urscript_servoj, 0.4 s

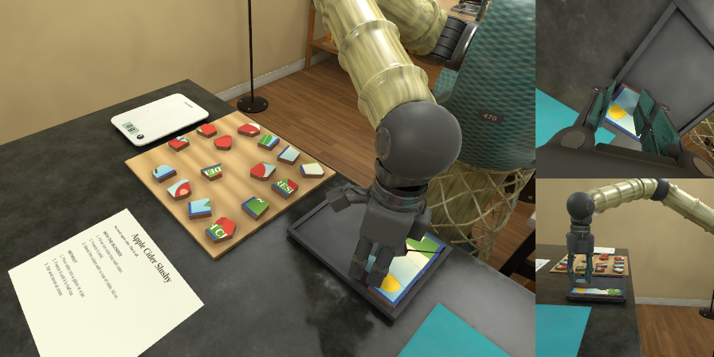R joints 121 21 56 81 -57 -76 -54, 850 -50 57, 1 0 -100, -98 -20 -1, 41. Torso joints 592. Camera 1183 5 505, -58 -45 -68, -62 78 0
servoj([2.1202, 0.3583, 0.9861, 1.4102, -0.9999, -1.3261, -0.9430])
rq_move(161)
set_torso([0.592])

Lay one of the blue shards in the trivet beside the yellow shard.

servoj([2.1184, 0.3579, 0.9824, 1.4103, -0.9996, -1.3217, -0.9355])
rq_move(170)
